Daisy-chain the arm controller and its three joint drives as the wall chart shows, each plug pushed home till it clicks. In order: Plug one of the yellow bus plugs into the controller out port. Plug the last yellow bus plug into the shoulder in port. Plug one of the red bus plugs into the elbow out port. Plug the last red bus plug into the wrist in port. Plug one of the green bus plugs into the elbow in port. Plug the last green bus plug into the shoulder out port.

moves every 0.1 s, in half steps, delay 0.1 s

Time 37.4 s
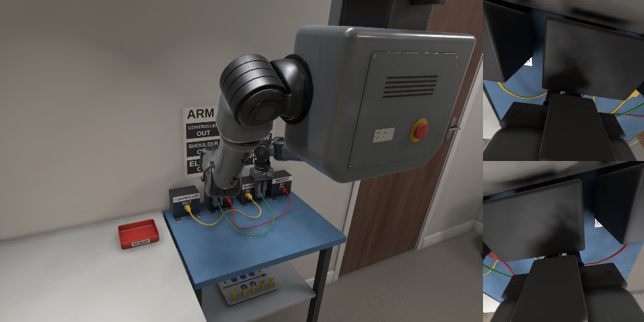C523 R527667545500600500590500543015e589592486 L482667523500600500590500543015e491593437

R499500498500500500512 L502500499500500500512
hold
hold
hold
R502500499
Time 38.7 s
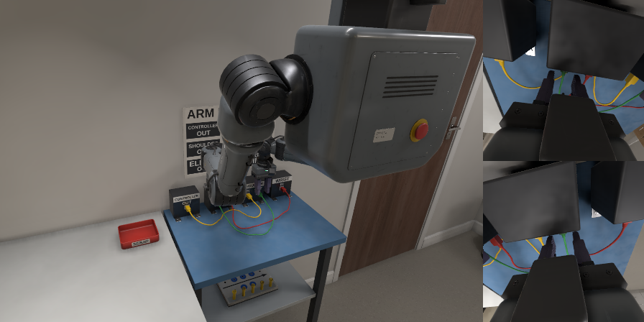C523 R529661542500600500590500543036e590597477 L484661520500600500590500543036e494596433

R500500500500500500540 L501500502500500500540
R514482482500500500540 L504482478500500500540
R539452460500500500540 L510454445500500500540
R557442443500500500540 L513442422499500498540
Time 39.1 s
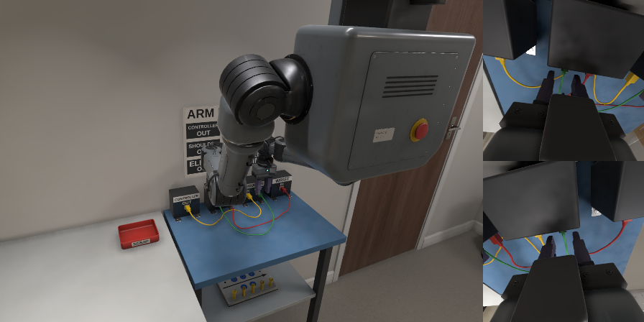C523 R530659541500600500590500543036e591598474 L484659518500600500590500543036e495597431

R560444442500500500540e546530435 L510442416500500500540
R552454454499500498540e540522451 L501452431498500501540
R536468467499500498530e524512466 L501468450498500501527
R520482484 L501482473
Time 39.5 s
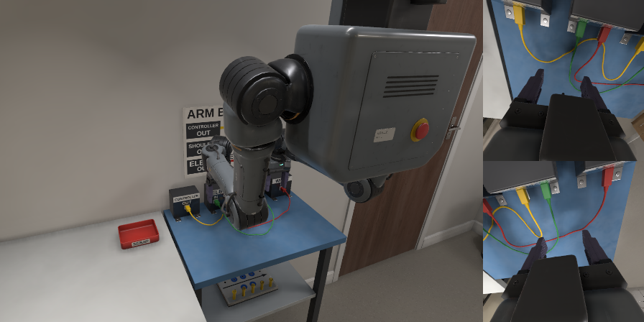C523 R542647529499600500590501543076e600605460 L486647501500600501590500543082e509603418

R509492493
hold
hold
hold
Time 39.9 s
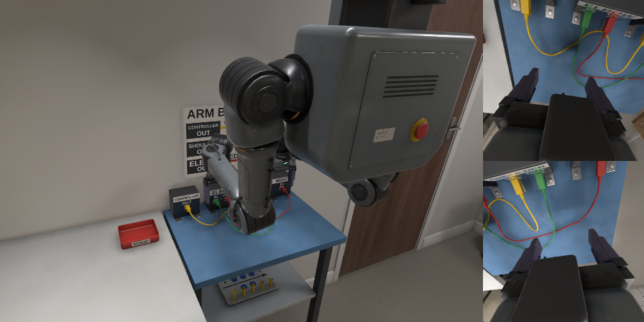C523 R545645526500600500590500543094e601606458 L486645498500600500590500543094e512604416

hold
hold
hold
hold
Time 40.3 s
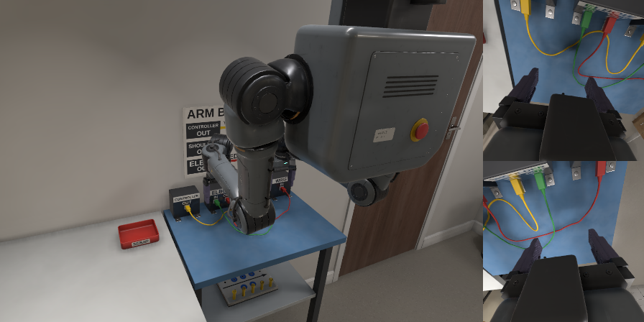C523 R545645526500600500590500543094e601606458 L486645498500600500590500543094e512604416

hold
hold
hold
hold
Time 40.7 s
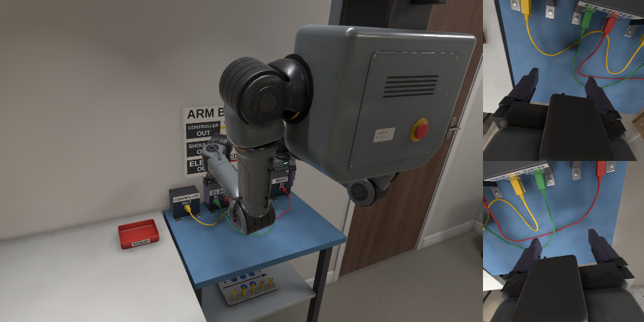C523 R545645526500600500590500543094e601606458 L486645498500600500590500543094e512604416

done
